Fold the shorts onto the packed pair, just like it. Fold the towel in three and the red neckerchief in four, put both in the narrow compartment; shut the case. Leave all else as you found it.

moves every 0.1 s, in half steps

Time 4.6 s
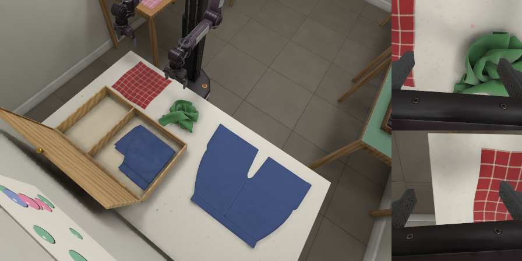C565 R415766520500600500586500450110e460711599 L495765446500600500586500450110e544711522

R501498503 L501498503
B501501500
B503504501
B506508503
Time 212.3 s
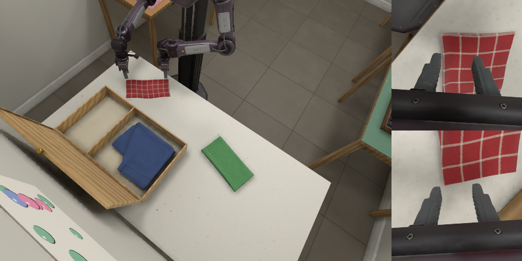C565 R417786472501599486508486401040e450712561 L478786476501599486507486401040e560706468

Le518500522
hold
hold
L502500501
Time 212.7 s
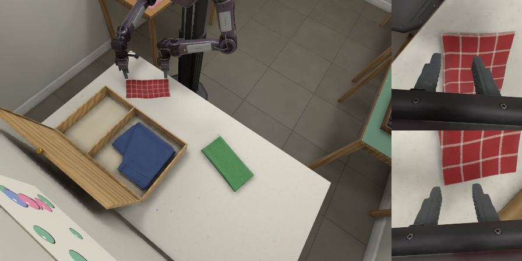C565 R417786472501599486508486401040e450712561 L478786477501599486507486401040e562706471

hold
hold
R503498504501496503500 L501498498500502500500
R505500507501492503500 L503498495500508500500
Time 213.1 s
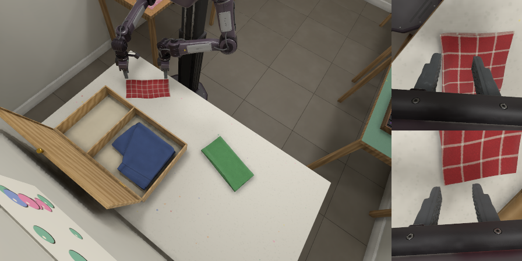C565 R417786472500599486510486401040e449712562 L478785476501599486506486401040e562706471

R507500512503484504500 L504500487501516498500
R512498517505476504500 L505500480501520498500
R514498518505470507500 L504500478503526499500
R515500519505466507500 L503498472504530497500
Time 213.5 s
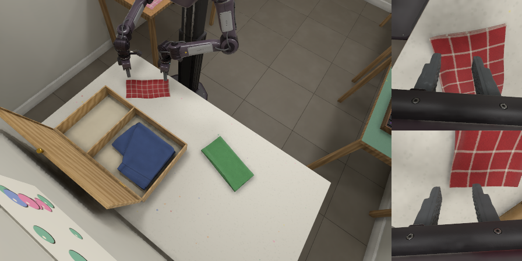C565 R420786475498599490530491405040e447712565 L479786471500599487488487402040e563705470

R515500519504466506500 L503500472504532497500
R515500519504466506500 L497500474503532499500
R516498517504466506500 L495498473503530499500e492504503
R517498515504466506500 L493498474504530497500
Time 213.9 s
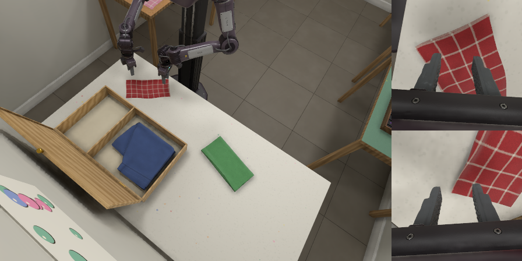C565 R423786479496600492554495416040e442711569 L478786465499600490464490407040e562706470

R515500514502466505500 L491500478505532498500
R514500513502464505500 L489498477504532500500
R513500511503464504500 L488498479504530500500
R513498509501466503500 L485498477503530499500
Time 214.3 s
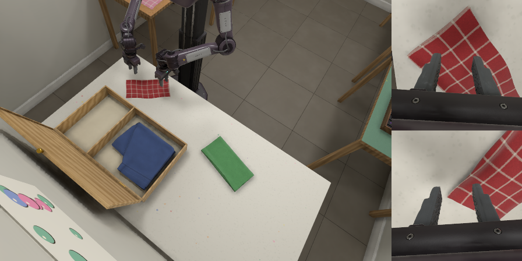C565 R426786481494600492575499434040e438710572 L475785459497600494442494418040e559707469

R514498507500466504500 L485500477504532500500
R515500505500466504500 L484500479504532500500
R520502501501466503500 L478502480504530500500
R523504498499464502500 L476502481506532501500
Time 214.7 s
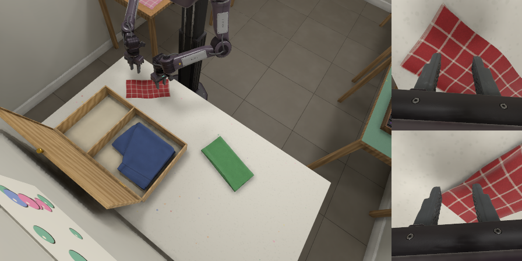C565 R430786482494599491590502457040e433709573 L471786454496600499424497435040e552707465

R528504494499464502500 L473504482506532501500
R531506491500466500500 L470506483506530501500
R533508487498466499500 L467506486506532501500
R537508485498464499500 L465508485506532501500
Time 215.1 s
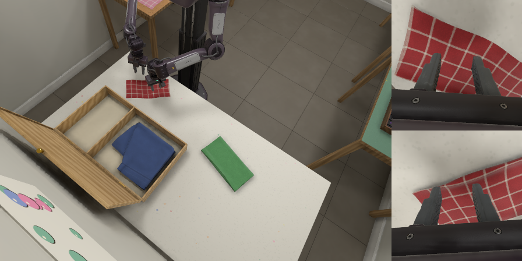C565 R437788479496599488598502483040e430709570 L464788450496600505410499456040e543706459

R540508482498464499500 L460508487508532502500
R541510480498466499500e486502469 L459508489508532502500
R536508482498470499500e489500468 L461506490508528502500
R530506484499474497500e494500472 L466506492506524501500
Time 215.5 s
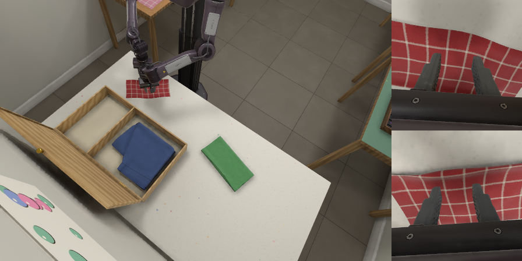C565 R444790475499599487600501505040e427709564 L456790448497599511403500475040e531703454

R524504487499480497500e499502479 L476504495504516502500
R516502495498488499500 L487502498502510501500
R508500497 L496500500
hold
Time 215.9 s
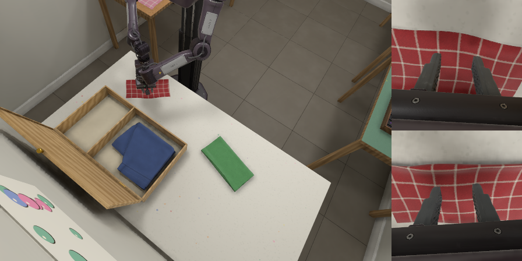C565 R447791473502599486599500516040e426709562 L452791447498599514401500484040e525702453

hold
R501500503
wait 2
R501508503 L502508501
R501520503 L502520501
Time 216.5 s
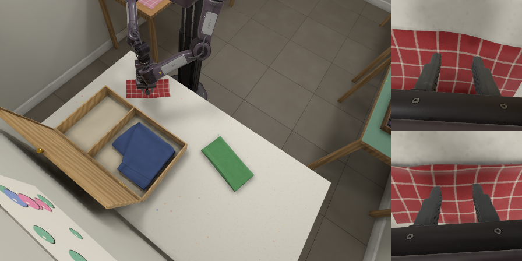C565 R448792473502599486599500516040e426709561 L452792447498599514401500484040e525702453

R500532500 L501532503
R500538500 L499538502499500502500
R502534501 L500534500
R502524501 L502524501
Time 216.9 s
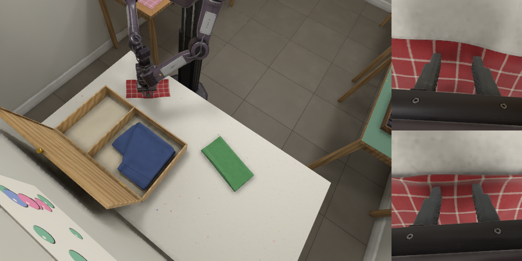C565 R447800473502599487599500515040e425709559 L452799447498599514401500484040e523702454

R502512501500498500500 L501512503
R502502501
L502498501
hold
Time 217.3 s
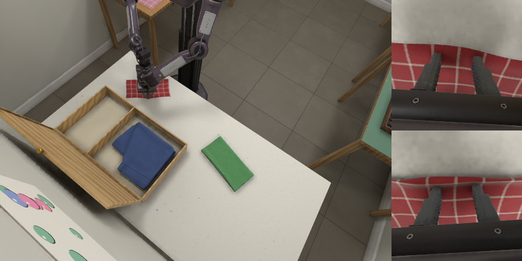C565 R448801473502599487599500516040e425709558 L452801447498599513401500484040e522702454

hold
R501500503 L501500503
R501502503 L501504503
R502502501 L501506503
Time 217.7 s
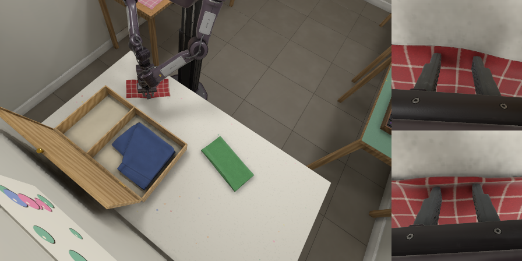C565 R448801473502599487599500516040e425709558 L452802447498599513401500484040e522702454

R502502501 L501504503
L501504503
R499502502 L501504503502500501500
hold
